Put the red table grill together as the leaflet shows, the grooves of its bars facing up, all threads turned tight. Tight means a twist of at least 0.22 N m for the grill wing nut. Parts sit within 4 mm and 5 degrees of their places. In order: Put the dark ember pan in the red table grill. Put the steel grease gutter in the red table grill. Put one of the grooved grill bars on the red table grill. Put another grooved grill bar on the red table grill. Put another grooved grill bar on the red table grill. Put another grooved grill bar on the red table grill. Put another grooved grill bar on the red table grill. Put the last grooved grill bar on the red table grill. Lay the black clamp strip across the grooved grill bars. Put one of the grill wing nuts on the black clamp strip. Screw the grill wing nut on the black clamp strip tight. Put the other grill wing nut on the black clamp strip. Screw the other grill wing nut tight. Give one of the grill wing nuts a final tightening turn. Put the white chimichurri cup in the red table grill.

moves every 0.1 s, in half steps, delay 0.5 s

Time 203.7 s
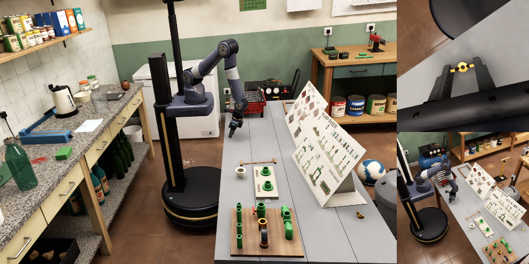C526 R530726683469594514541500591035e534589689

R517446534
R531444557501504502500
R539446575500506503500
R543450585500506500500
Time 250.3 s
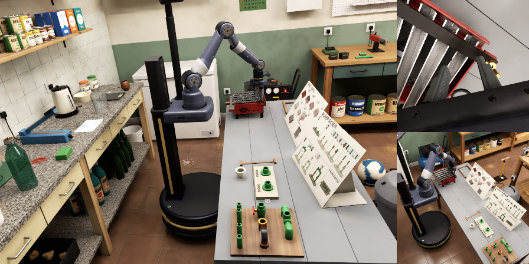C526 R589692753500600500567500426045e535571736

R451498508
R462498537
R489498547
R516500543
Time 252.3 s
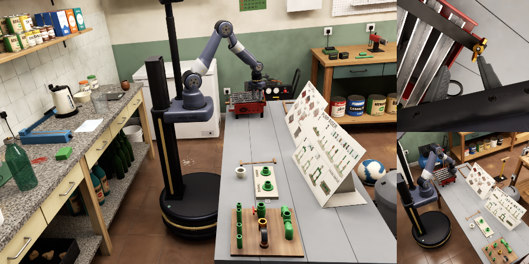C526 R583692745501600500567500426046e531567732

R507500451
R480498455
R460498465
R451498473
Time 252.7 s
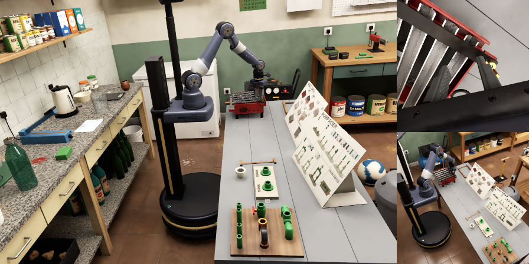C526 R589692753500600500567500426045e535571736

R465498486
hold
hold
hold
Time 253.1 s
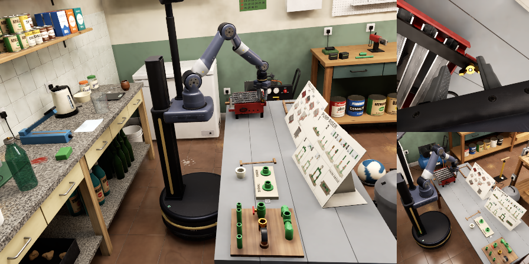C526 R592692745500600500567500426045e536571732

hold
R484498522
R474498543
R489498550
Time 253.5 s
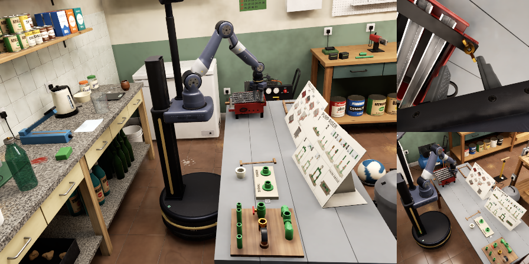C526 R585692741500600500567500426045e533568730

R513500542
R537500530
R548500520
R546500489
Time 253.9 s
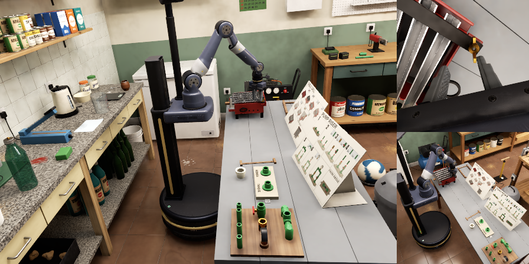C526 R584692744500600500567500426046e532568731

R535498460
R508498450
R483498456
R461500466
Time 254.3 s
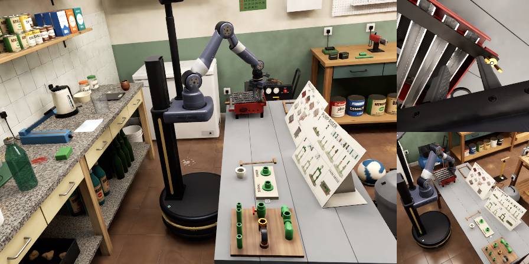C526 R588692752500600500567500426045e533570736

R459500473
R482504478
R513508483
R526508499
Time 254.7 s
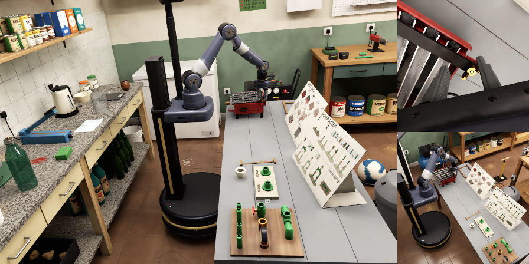C526 R593692746500600500567500426045e537572733

R525504514500492500500
R515502514500456500500
R505500504500418500500
R500498500500398500500
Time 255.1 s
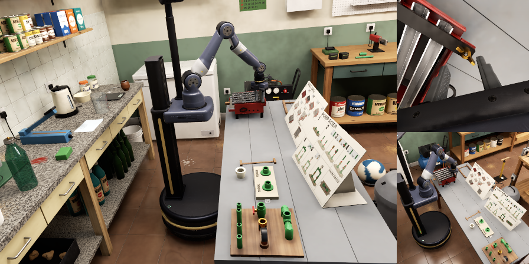C526 R588693740500600500567500426045e534569730

R497498500500396500500
R497498500501396502500
R499498498501396502500
R499498498502396499500
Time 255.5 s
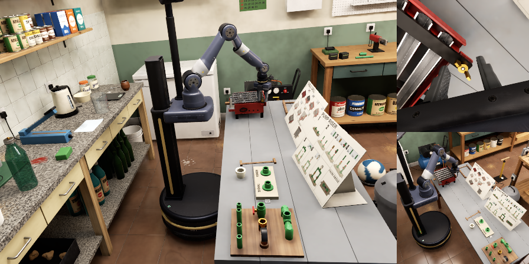C526 R593694742500600500582500443045e538572731

R496498498502396499500
R496498498500396500500
R499498498500396500500
R500498500501394502500
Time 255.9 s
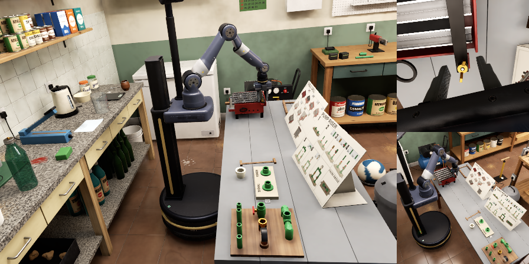C526 R593694742500600500598500517045e538572731

R499500498501396502500
R499500498500396500500
R499498498500396500500
R497498500500396500500
